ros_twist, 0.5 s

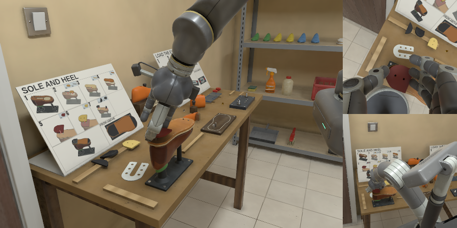R 571 112 185, 44 -12 -89, 15 -97 20, 41, tips 0 -35 176, 30 28 178, 0 30 177, -30 34 178. Base. Camera 327 727 471, 28 -89 -36, -96 -29 -2

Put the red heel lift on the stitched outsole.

twist: {linear: {x: 0.000, y: 0.001, z: -0.008}, angular: {x: 0.00, y: 0.00, z: 0.00}}
gripper: {position: 0.037}
thumb: {thumb_x: 0.000, thumb_y: 0.000, thumb_z: 0.000}
index: {index_x: 0.000, index_y: 0.000, index_z: 0.000}
middle: {middle_x: 0.000, middle_y: 0.000, middle_z: 0.000}
ring: {ring_x: 0.000, ring_y: 0.000, ring_z: 0.000}
cmd_vel: {linear: {x: 0.000, y: 0.000}, angular: {z: 0.000}}
